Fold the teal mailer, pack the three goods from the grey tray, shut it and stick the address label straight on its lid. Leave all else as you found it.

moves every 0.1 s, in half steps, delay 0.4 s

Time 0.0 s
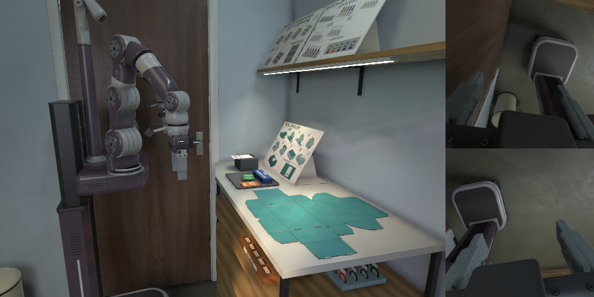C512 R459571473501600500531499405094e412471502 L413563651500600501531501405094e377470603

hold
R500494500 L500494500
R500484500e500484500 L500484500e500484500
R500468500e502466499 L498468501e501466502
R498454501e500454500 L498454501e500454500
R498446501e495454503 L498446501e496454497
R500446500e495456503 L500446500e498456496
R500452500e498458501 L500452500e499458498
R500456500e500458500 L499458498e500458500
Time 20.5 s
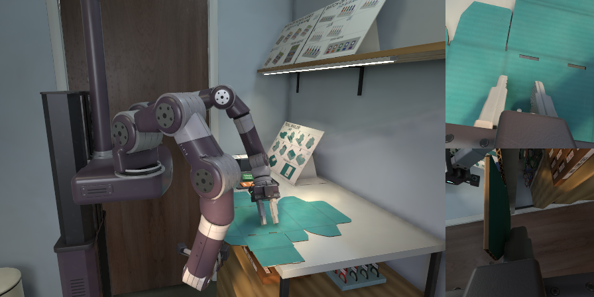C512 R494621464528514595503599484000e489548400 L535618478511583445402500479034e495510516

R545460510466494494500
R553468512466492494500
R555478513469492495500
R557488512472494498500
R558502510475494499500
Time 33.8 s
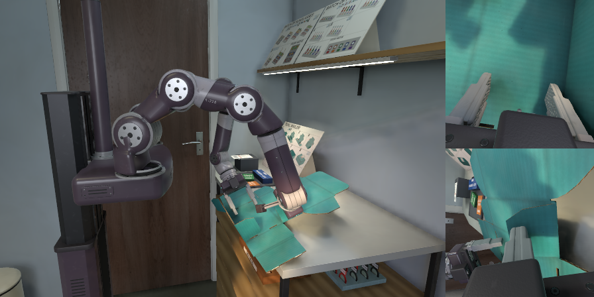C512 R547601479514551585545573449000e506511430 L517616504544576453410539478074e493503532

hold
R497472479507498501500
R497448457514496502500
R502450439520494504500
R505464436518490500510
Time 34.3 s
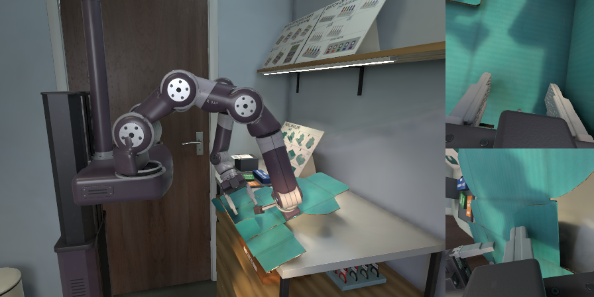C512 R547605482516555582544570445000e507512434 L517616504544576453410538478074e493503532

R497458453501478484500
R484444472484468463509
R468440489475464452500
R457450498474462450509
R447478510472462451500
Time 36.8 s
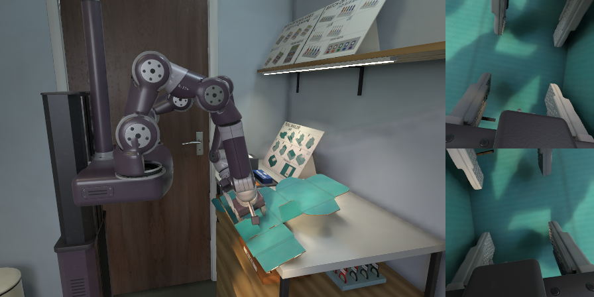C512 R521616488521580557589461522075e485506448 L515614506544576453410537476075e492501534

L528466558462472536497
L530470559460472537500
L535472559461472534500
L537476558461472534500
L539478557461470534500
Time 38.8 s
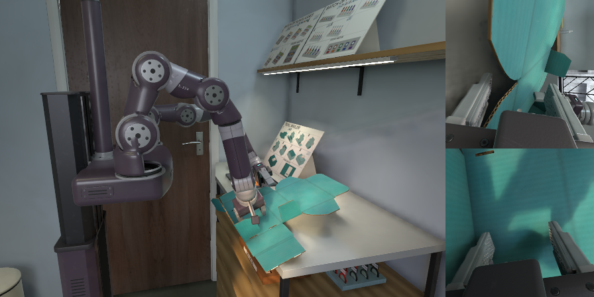C512 R521616488520580557589461522075e485506448 L546606524531539413478414454072e490527561

R504504503499500507500 L492486497504510480500
R504504503496502515500 L486478498507520463492
R505506502496502520500 L481478498507524454500
R504506503497500521500 L479482497507524454492
R503508501497500521500 L478488495507522454500
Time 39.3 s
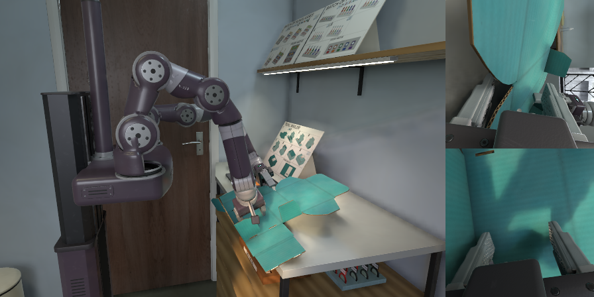C512 R521616488520580556590462523075e485506448 L546605523531539413474415453063e491527559

R503510501495500522500 L477494493509522454492
R501510502495500522500 L474500492510522455500
R501510502495500522500 L476504492509522458490
R499510503495500522500 L478508491509520458500
R499510503496500520500 L480508490508520456490
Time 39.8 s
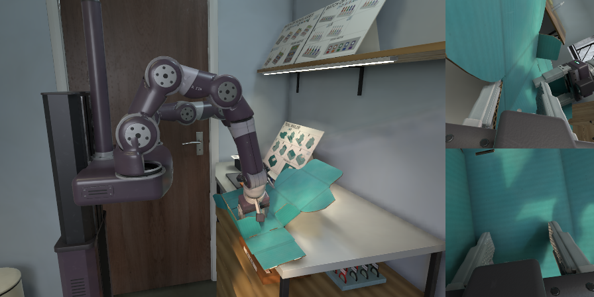C512 R522617488505585553595480523075e493504450 L541601522527534410435438457041e491524560

R498510501498500514500 L481504487509520458500
L482500486509518458490
R496508500501498502500 L481498485509518458500
L483498484510516460486
L491496486506510475500
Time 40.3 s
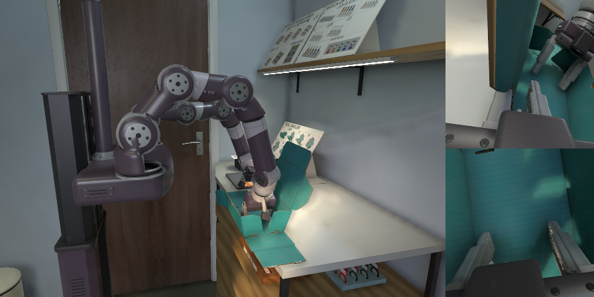C512 R522618488490587548597498523075e501504452 L536603522524531408409473467023e490525561

R496506502 L497498488
R496496497 L502500490499500503500
R497480490 L502504490496500506500
R499452480 L499504494498500505500
R500428471503502501490
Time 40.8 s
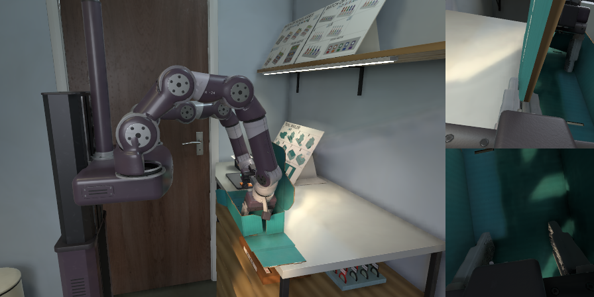C512 R522618488489587548597499523075e502504452 L533603520523531408403505477006e490524561

R499420470506508508500
R497420466511518519480
R493428459519530531500 L500500500
R485438450524540542486
R477454438529546546500
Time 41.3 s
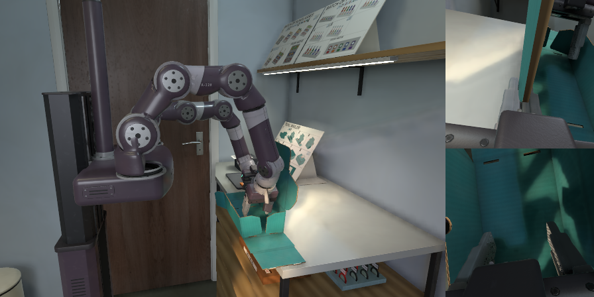C512 R523607484489586549597500522065e499497449 L533604519522530407403501477006e490526561

R471466432529548546485
R469476431529546546500
R469480431529546546487
R468490429529548546500
R469502431529548546494
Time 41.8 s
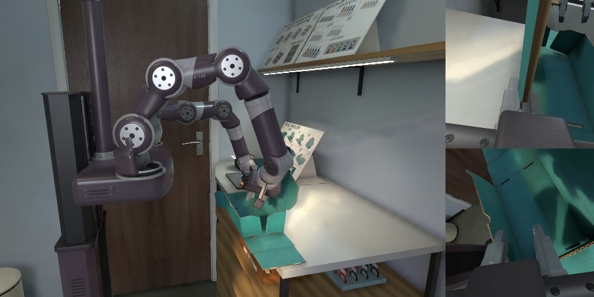C512 R520591471483570569595529493023e498489434 L533604519522530407403501477006e490526561

R472524438529546546500
R478542446529546546500
R481554451529548546500
R483558455528548544500
R483562455529548546500
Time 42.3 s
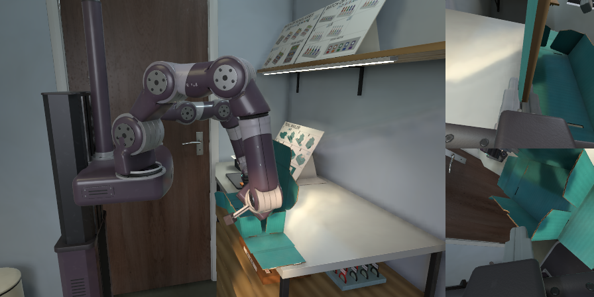C512 R513589452494545589566569470000e498496410 L533604519522530407403501477006e490526561

R483562455525546543500
R484566457517532530500
R484570463507516514500
R491576478
R503578492
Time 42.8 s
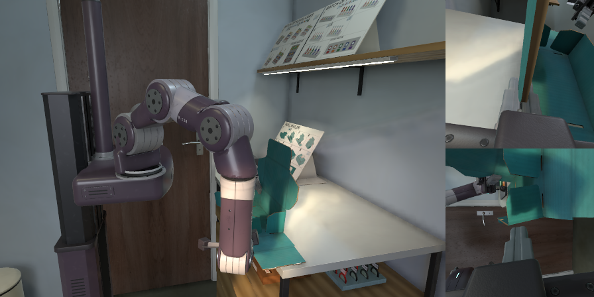C512 R509604440519524595518595473000e494520389 L533604519522530407403501477006e490526561

R525568506
R547550515
R567524519
R570504517 L498500501
R545496511
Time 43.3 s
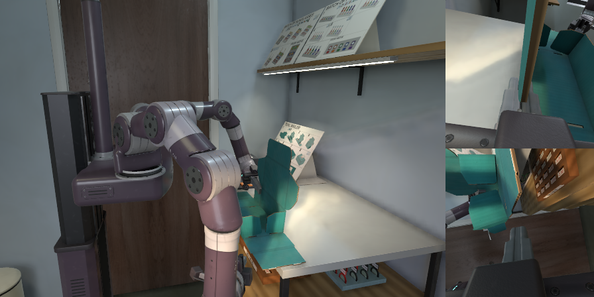C512 R508624433527520594506597477000e487542381 L533604519522530407403501477006e490526561

R515496504
hold
hold
R488460494495504498500
R485420492488506497515
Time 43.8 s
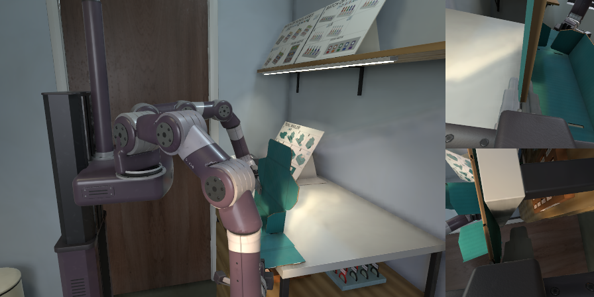C512 R522628437527521594506597477000e495549390 L534604519522530407403501477006e490526561

R495408498480506496500
R514416511475504494540
R537424522470502492535
R550432529467502491535
R549440541474502492500 L496500500505500496500
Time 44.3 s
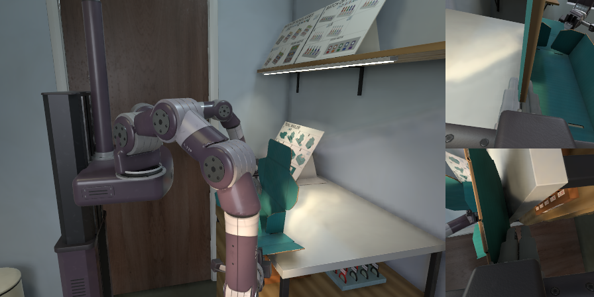C512 R520618436531527591506595470015e495538388 L534604519522530407403501477006e490526561

R542446551481502493500 L491498500505500491500
R526458559492500497500 L490498498503500488500
R510468562503498501500 L490498498505502487500
R503476561508498503500
R503478561508496503500
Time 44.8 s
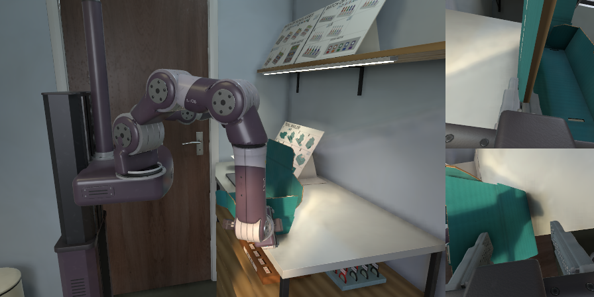C512 R531601444536547581511584447080e498508400 L533604519524530408403503476006e490525561

R501490557
R502502550502498499493
R498508541490500498500
R494508534479498497506 L497500499
R493512528465496497500
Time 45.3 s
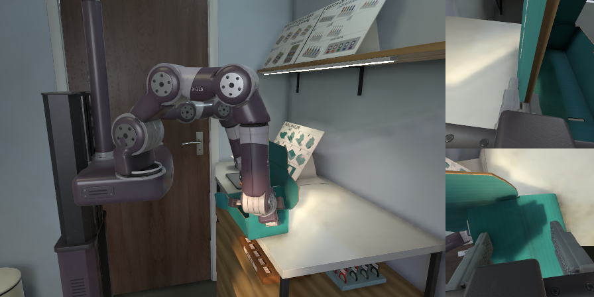C512 R534594460534546582511585448079e501500414 L532604519525530408403510477006e490524561

R493518523456496497505
R492524520454496496500e474468566 Le503500496
R493528517454496496496
R494530514456496497500
R495534509459496498488
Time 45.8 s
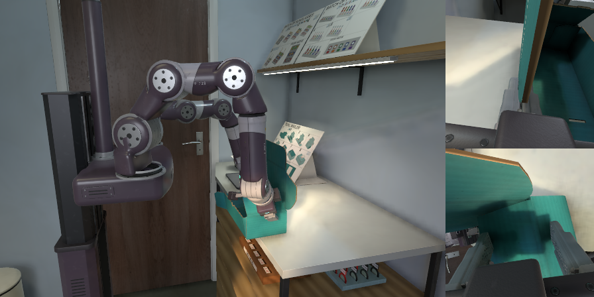C512 R534596469534560573514573433080e500496426 L532604519525530408403510477006e490524561

R498538505463496498500
R497538504466496499488
R496538497470498497500
R496538497473500495490
R500536491473500495490
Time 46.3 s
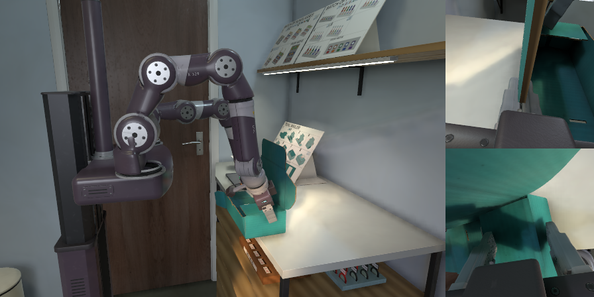C512 R533603471536583543518539410068e493489442 L532604520526530408403510476006e490524562

R499532489474500497490
R499518485479500497490
R498506483484500499490e494508510
R499498480491500500462e497502499
R503492483e496500491
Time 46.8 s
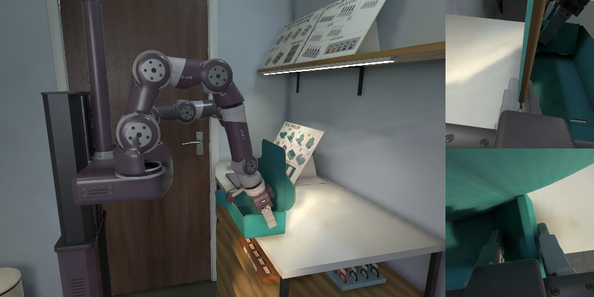C512 R534611469540590518520510403040e487494450 L532604520525531408403510477006e490524561

R502494490497500499500e500498496
Re508498503
R501496497
hold
hold
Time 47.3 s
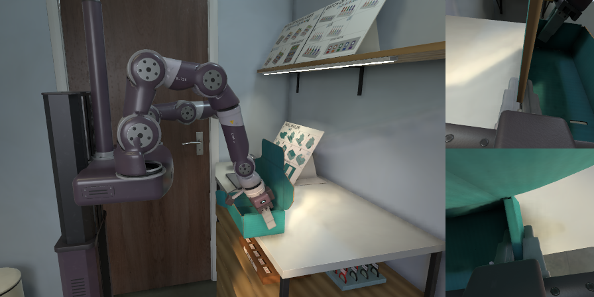C512 R534612465541591509521500402013e483496450 L532604519525530408403510477006e490524561

R500508500502502499507 L496500497503500501526
R500516500 L496498500
R499522498 L494492510
R497530499 L493488528
R497532499 L491486537
